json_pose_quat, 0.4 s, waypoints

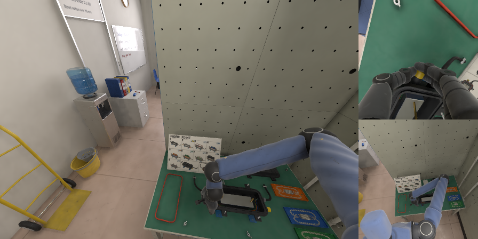R 482 -114 80, 21 -1 -98, 90 39 19, 3, tips 0 -15 175, 15 0 173, -15 22 179. Base. Camera 143 7 925, 81 12 -57, 14 -99 0
{"arm": {"position": [0.482, -0.114, 0.080], "rotation": [0.091, 0.548, 0.830, 0.056], "gripper": 0.003, "thumb": [0.000, -0.015, 0.175], "index": [0.015, 0.000, 0.173], "middle": [-0.015, 0.022, 0.179]}, "base": [0.000, 0.000, 0.000]}

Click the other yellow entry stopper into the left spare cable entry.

{"arm": {"position": [0.482, -0.115, 0.080], "gripper": 0.005, "thumb": [0.000, -0.017, 0.175], "index": [0.015, 0.001, 0.174], "middle": [-0.015, 0.024, 0.179]}, "base": [0.000, 0.000, 0.001]}
